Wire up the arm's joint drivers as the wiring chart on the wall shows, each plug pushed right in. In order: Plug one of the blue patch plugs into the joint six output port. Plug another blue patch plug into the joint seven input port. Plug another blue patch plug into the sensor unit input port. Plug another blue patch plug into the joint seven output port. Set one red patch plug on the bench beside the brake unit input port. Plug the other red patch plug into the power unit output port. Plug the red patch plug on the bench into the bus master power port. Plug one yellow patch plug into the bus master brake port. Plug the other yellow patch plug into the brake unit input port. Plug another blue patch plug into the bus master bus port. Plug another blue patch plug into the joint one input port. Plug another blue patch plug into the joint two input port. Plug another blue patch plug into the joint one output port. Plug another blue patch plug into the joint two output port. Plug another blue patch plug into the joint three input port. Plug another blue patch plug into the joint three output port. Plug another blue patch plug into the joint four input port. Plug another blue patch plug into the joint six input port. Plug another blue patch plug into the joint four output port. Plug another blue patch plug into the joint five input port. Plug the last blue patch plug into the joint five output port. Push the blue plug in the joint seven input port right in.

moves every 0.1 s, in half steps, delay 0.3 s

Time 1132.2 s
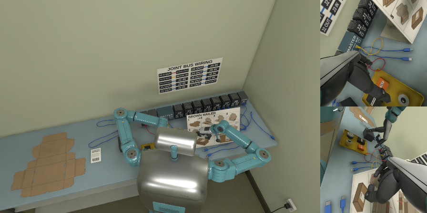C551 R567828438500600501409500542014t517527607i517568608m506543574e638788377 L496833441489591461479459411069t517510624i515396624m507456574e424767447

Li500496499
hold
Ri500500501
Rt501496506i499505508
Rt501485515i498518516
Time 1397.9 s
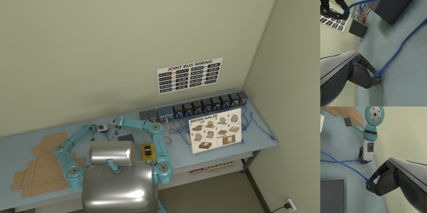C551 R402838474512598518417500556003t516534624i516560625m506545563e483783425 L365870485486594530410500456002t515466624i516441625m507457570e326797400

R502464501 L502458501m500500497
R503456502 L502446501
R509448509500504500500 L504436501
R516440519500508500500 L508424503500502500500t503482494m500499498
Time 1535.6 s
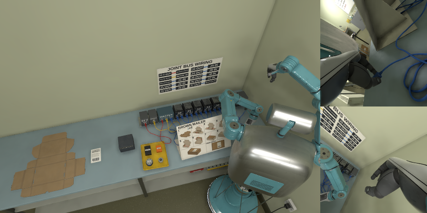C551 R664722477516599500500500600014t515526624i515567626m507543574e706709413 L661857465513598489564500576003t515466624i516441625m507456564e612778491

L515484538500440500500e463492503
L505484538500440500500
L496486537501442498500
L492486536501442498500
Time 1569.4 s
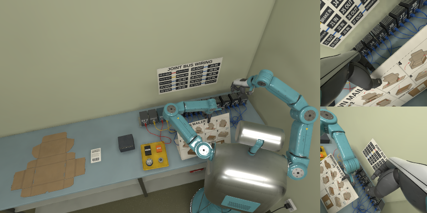C551 R605724450500600500445500584014t515526624i515567626m507543574e675712401 L576812464509593465525464410009t516470624i516435625m506457574e507750440

Lt499497500i500504500
Lt500496500
Li500504500
Lt500498500i500504500
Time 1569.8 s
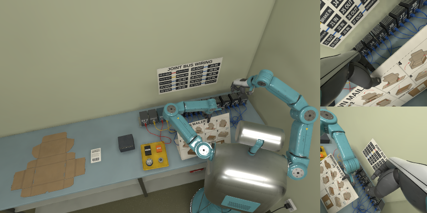C551 R605724450500600500445500584014t515526624i515567626m507543574e675712401 L576812464509593465525464410004t515466624i516438625m506456574e507750440

Lt500501500i500504500
Li500504500
Li500504500
Lt500501500i500504500
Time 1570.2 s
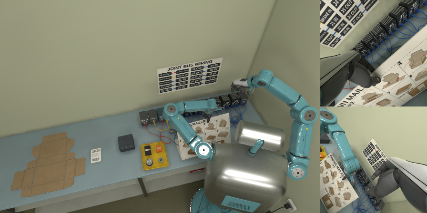C551 R605724450500600500445500584014t515526624i515567626m507543574e675712401 L576812464509593465525464410000t515464624i516443625m506456574e507750440

Lt500498500
Lt501490497i502508497m500500499
Lt502479493i503518492m500500497
L501498498t504469486i506527485
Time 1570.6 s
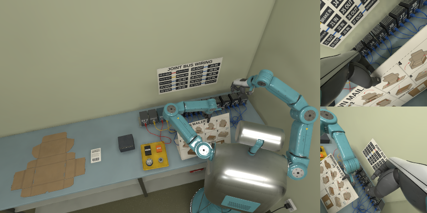C551 R605724450500600500445500584014t515526624i515567626m507543574e675712401 L576812464509593465525464410000t515466624i516447626m506456574e507750440

L502494497501502498500t504470486i505528484m500500497
L503490495t503471486i504528483m500500497
L506486499m500500497
L508490513m500500497
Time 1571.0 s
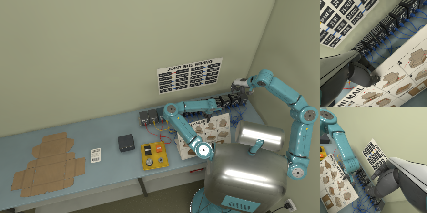C551 R605724450500600500445500584014t515526624i515567626m507543574e675712401 L576812464509593465525464410000t516461624i518449625m506456572e507750440

L509494529m500500497
L509496539
L510498541m500500497
L510498541
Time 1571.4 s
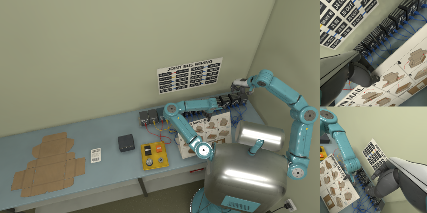C551 R605724450500600500445500584014t515526624i515567626m507543574e675712401 L578810465509594466524465410000t515461624i517450625m506456568e508750441

L510498541m500500497
L512498542
L510498544
L510498541m500499499e524494512
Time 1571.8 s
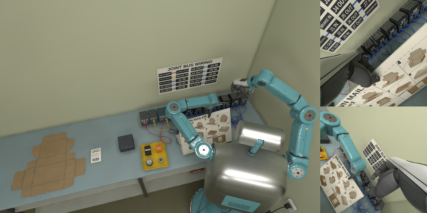C551 R605724450500600500445500584014t515526624i515567626m507543574e675712401 L580809474509593465524464410000t515461624i517450625m506456565e511750443

L510500541
L510498541
L510498541
L509498543503500500500
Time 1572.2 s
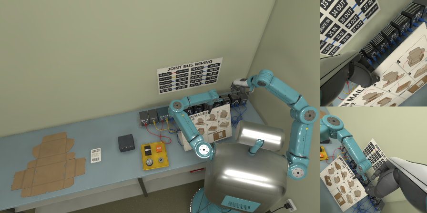C551 R605724450500600500445500584014t515526624i515567626m507543574e675712401 L582809483509593465524464410000t515461624i517450625m506456563e516750446

L508500540
L505504531
L501508523
L497510515
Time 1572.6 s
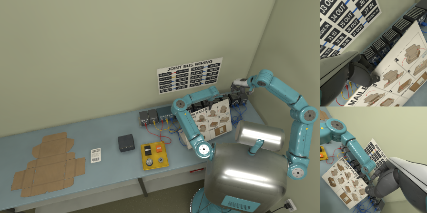C551 R605724450500600500445500584014t515526624i515567626m507543574e675712401 L584810493509594466524465410000t516461624i517449625m506455563e521750449

L499508509
L499504504
hold
L499504502
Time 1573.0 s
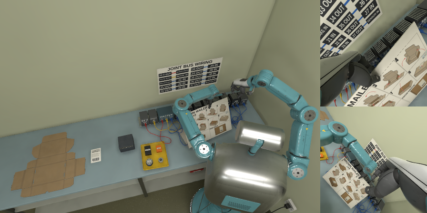C551 R605724450500600500445500584014t515526624i515567626m507543574e675712401 L584811497509594466524465409000t516461624i517450625m506455563e524751451

hold
hold
hold
hold
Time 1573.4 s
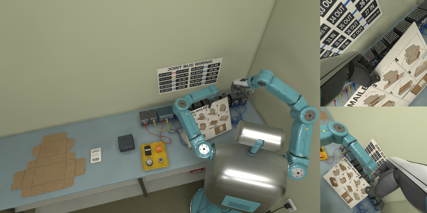C551 R605724450499600500445500584014t515526624i515567626m507543574e675712401 L584811497510594466524465409000t516461624i517450625m506455563e524752451

hold
hold
hold
L500500500t502478491i504522489
Lt500492497i501508497
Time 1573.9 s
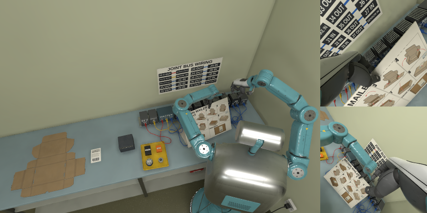C551 R605724450499600500445500584014t515526624i515567626m507543574e675712401 L584812497509594466524465409000t516461624i517450625m506455563e524752451

Lt500501500i500499500
Li500499500
Lt500502500i500499500
Lt500502500i500498500
Lt500505500i499493500m500500502
Lt500512500i499485500m500500504
Lm500501504
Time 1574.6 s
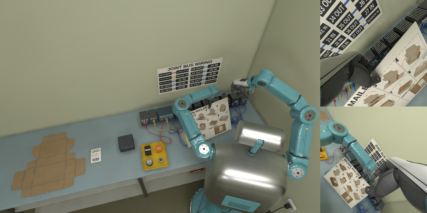C551 R605724450500600500445500584014t515526624i515567626m507543574e675712401 L584812497509594466524465409000t516464624i517447625m506455563e524752451

Lt499507500i499490500m500501507
hold
Lm500499504
Lm500500502
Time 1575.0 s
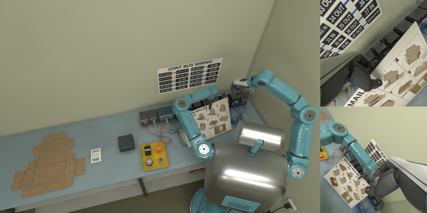C551 R605724450500600500445500584014t515526624i515567626m507543574e675712401 L584812497509594466524465409014t516474624i516434625m506456567e524752451

L498496503m500500502
L498490506
L497480510m500500502
L497472515
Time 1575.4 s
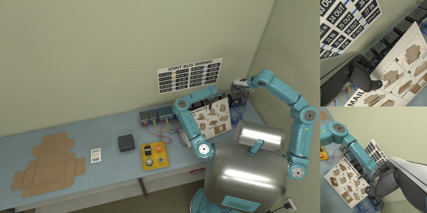C551 R605724450500600500445500584014t515526624i515567626m507543574e675712401 L584812497509594466524465409017t515475624i515431625m506456572e524752451

L492464519500502500500e507482497
L485458521502506501500
L470454518503516502500
L453454511506524502500
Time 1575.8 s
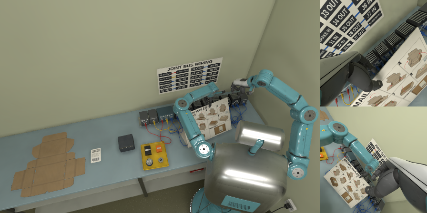C551 R605724450500600500445500584014t515526624i515567626m507543574e675712401 L583807500509594466524465409016t515475624i515431625m506456574e524751451

L433456501510536500500
L416456497513546499500
L407454493514552500500
L404456491514554500500e422512445
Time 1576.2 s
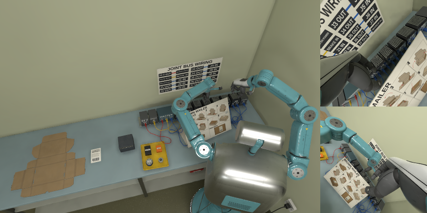C551 R605724450499600500445500584014t515526624i515567626m507543574e675712401 L575797503504595469511468406016t515475624i515431625m506456574e521748448

L401456491514556498500e429518445
L403456492515556496500e438522446
L413462492513550495500e454520458
L427468495511540495500e469514468
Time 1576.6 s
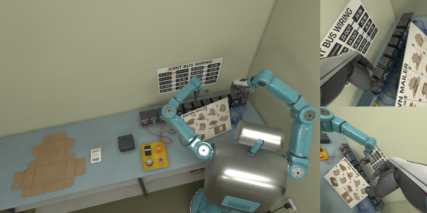C551 R605724450499600500445500584014t515526624i515567626m507543574e675712401 L555788502494598480474479406016t515475624i515431625m506456574e505750438

L449478496505530496500
L468486497503520500500
L484494498500510500500
L494498501500502500500
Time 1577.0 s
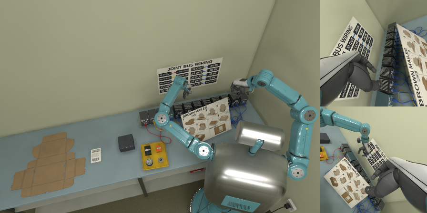C551 R605724450499600500445500584014t515526624i515567626m507543574e675712401 L537780501493599491443489418016t515475624i515431625m506456574e494754428

hold
hold
hold
hold
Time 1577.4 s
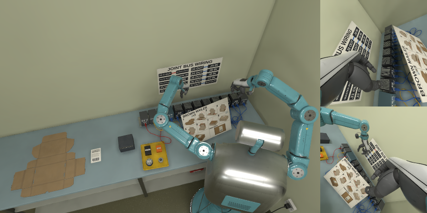C551 R605724450500600500445500584014t515526624i515567626m507543574e675712401 L534779501493600493438490422016t515475624i515431625m506456574e493755427

hold
hold
hold
hold
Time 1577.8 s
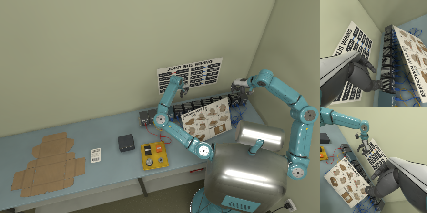C551 R605724450500600500445500584014t515526624i515567626m507543574e675712401 L534779501493599493438490422016t515475624i515431625m506456574e493755427

hold
hold
hold
hold
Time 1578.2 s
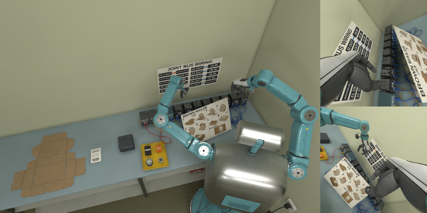C551 R605724450500600500445500584014t515526624i515567626m507543574e675712401 L534779501493599493438490422016t515475624i515431625m506456574e493755427

done
